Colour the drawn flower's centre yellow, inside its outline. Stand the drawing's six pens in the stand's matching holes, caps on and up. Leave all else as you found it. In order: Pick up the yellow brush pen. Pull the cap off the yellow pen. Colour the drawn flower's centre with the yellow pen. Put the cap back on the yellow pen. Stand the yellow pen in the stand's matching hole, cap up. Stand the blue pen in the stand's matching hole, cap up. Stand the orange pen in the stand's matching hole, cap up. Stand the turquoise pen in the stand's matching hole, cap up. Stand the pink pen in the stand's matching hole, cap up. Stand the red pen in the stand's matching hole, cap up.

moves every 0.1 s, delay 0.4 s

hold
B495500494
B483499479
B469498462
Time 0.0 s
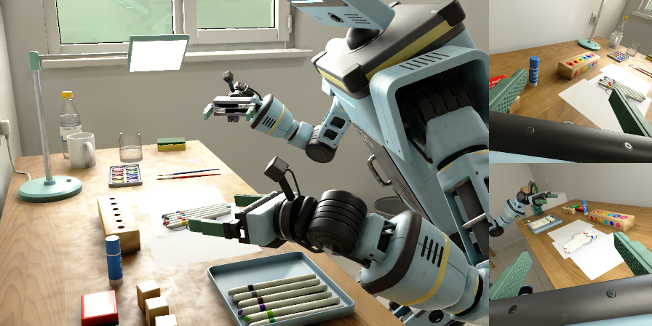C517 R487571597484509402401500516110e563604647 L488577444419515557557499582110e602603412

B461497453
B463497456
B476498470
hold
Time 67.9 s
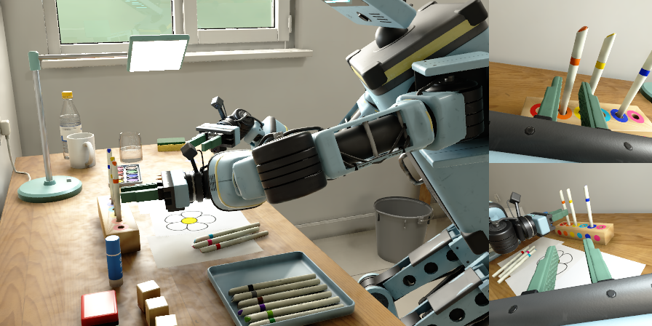C517 R469582560451506413413500549035e564611625 L439587492402505479479499598024e517557436

L539515504514493465500
L540519503514492464496
L541520503514492464500
L541519504515493465500
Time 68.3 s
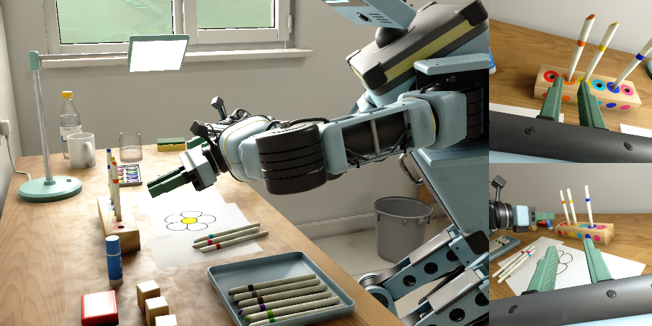C517 R469582560451506413413500549035e564611625 L453586494413543476470494595021e518552433

L540519504514493466500
L537518503513493468500e505509494
L530519503510494474500
L520519502507496483500
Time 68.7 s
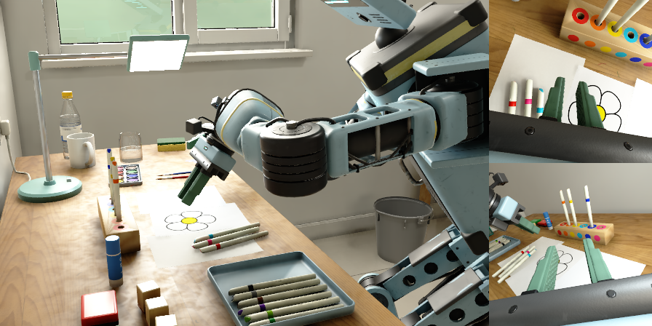C517 R469582560451506413413500549035e563611625 L470593496449584482457494590017e519552432

L511517501504498491500
L504512500
L500506500
hold
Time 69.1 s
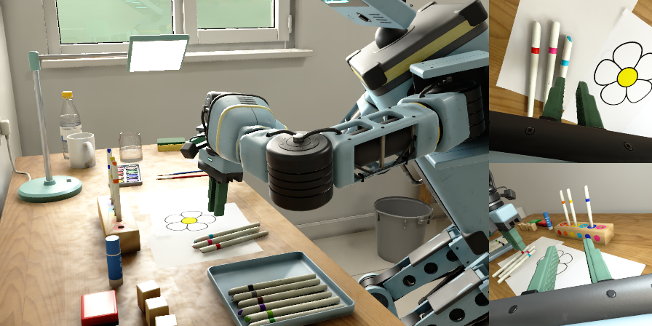C517 R469582560451506413413500549035e564611625 L486601497492600497447499585017e521556429

hold
L500500500
L500501500
L500503500
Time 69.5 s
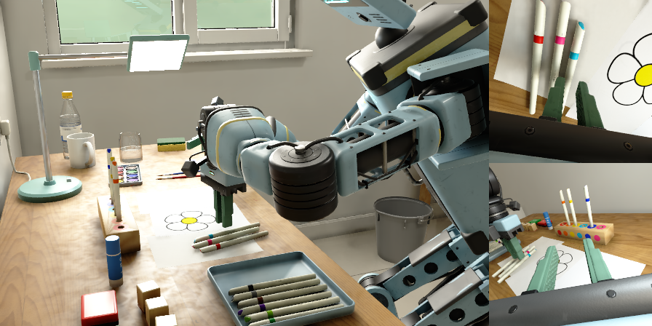C517 R469582560451506413413500549035e564611625 L488607497500600500446500584017e522560428

L500506500
L500509500
L500510500
L500509500
L500508500
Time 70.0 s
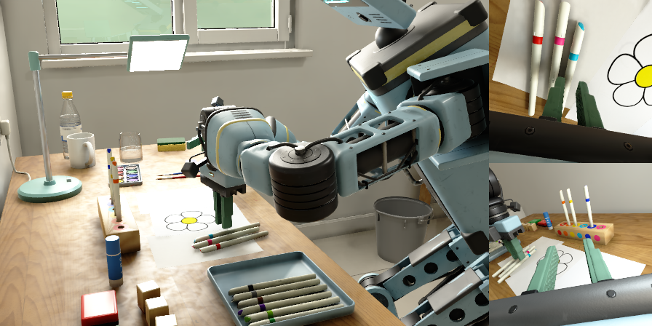C517 R469582560451506413413500549035e564611625 L488608497500600500446500584017e522560429

hold
hold
L500500500500500500483
hold
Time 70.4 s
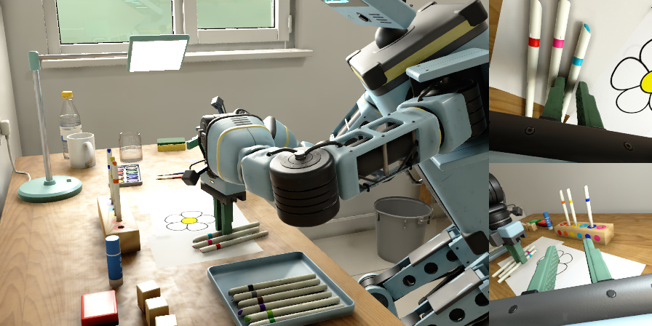C517 R469582560451506413413500549035e564611625 L488611497500600500446500584017e522562429

hold
hold
hold
hold
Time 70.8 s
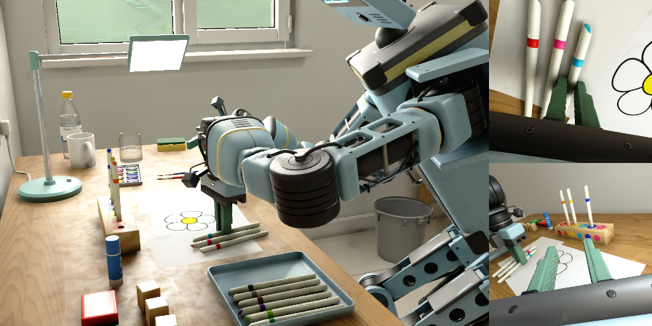C517 R469582560451506413413500549035e564611625 L488612497500600500446500584010e523562429

L500496500
L499490501
L496484501498501504500
L491480502496502509500
L484478504494503515500
L478478506492504520500
L475479507490505524500
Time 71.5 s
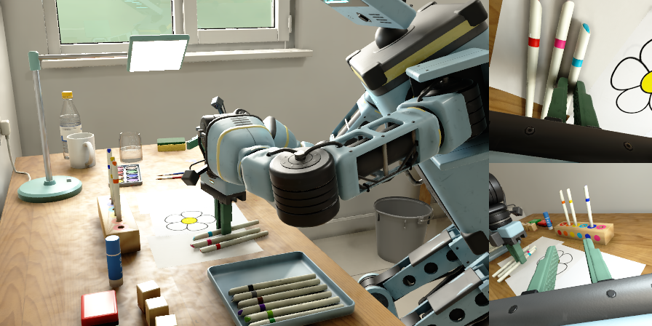C517 R469582560451506413413500549035e564611625 L488610498500600500446500584010e522561429

L474479507489505526500
L473478508490505526500e491485515
L474478508490505526500
L474477508489505526500
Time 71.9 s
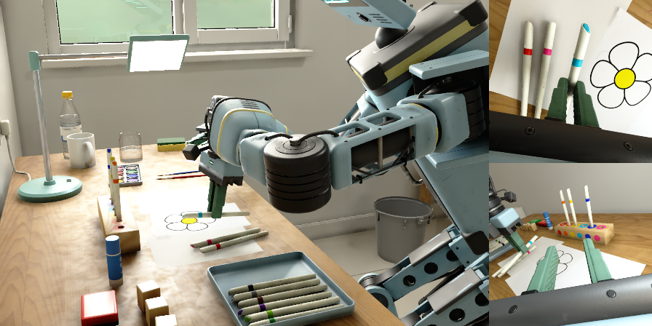C517 R469582560451506413413500549035e564611625 L482601499479597492450496587010e519557432

L475477508489505526500
L475477508490505526500
L475480509490505526500
L476482509489505526500
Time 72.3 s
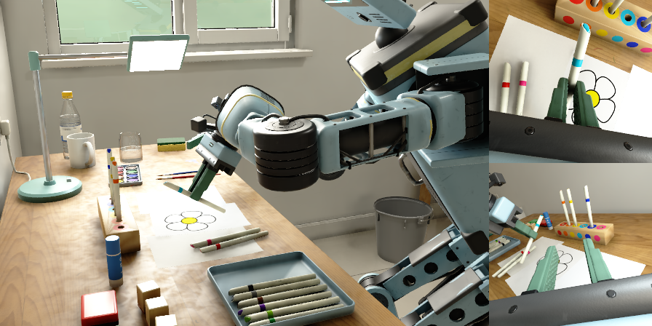C517 R469582560451506413413500549035e564611625 L470592502443580480459493591010e516551438

L477484509489506526500
L479486509490506525500
L481487509491505523500
L486490507493503517500e497499511
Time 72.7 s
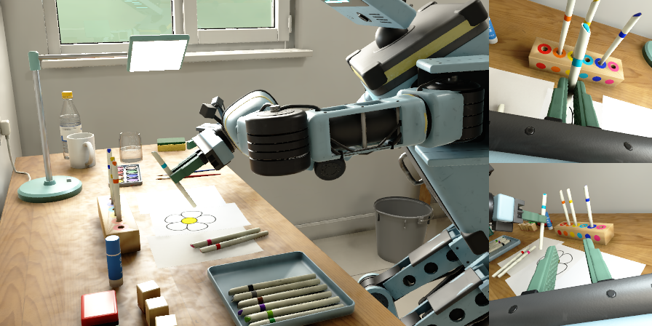C517 R469582560451506413413500549035e564611625 L460582506416549475468494594010e513548444

L491493504496502511500e498497508
L495496502498501506500
hold
hold
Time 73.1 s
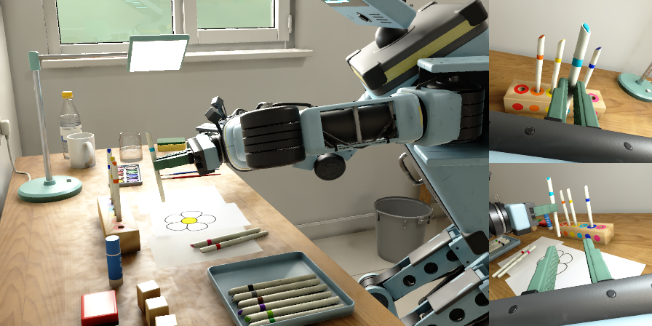C517 R469582560451506413413500549035e564611625 L451576510403511477477498597010e511548449

hold
hold
L493501498
L485502497
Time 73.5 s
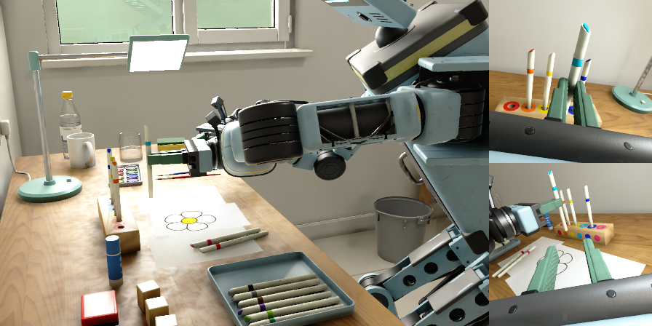C517 R469582560451506413413500549035e564610625 L448574511402500479479500598010e511547451

L476503495501501499500
L470504494501501498500
L469504493500500498500
L472505494
L479505495
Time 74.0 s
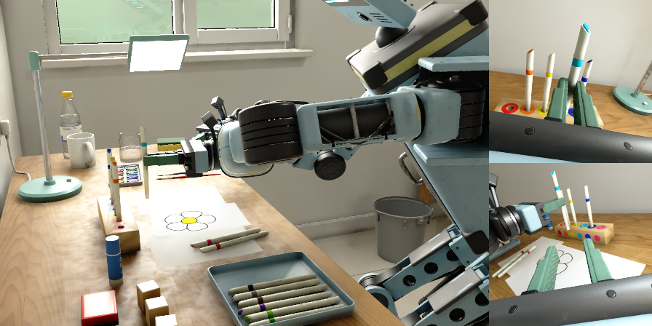C517 R469582560451506413413500549035e564610625 L445574510402500478478500598010e511548451

L487505497
L494505499
L498507500
L499510500
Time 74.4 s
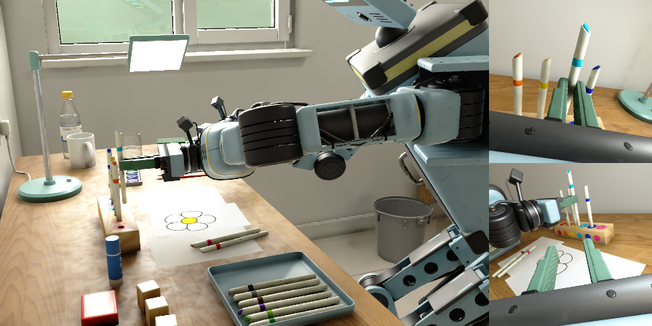C517 R469582560451506413413500549035e564610625 L432576508402502478478500598010e511548452

L500514500e499504505
L500516500
L500516500
L500513500
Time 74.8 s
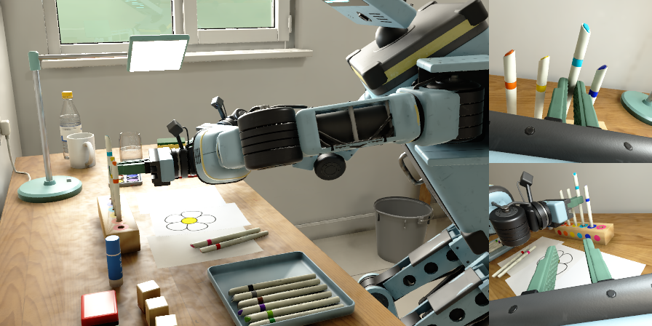C517 R469582560451506413413500549035e564610625 L428579507402502479479500598010e511550452

L500508500
L500503500
hold
hold
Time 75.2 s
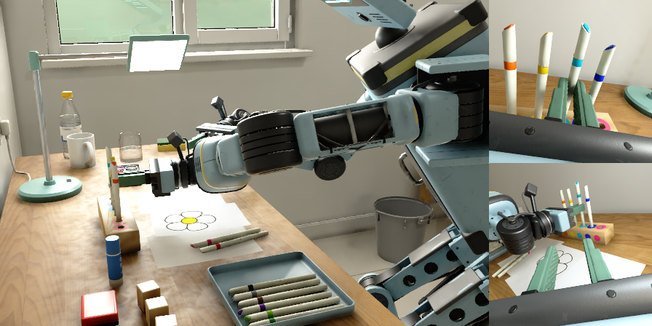C517 R469582560451506413413500549035e564611625 L428585507402502479479500598010e510553454

hold
hold
hold
hold
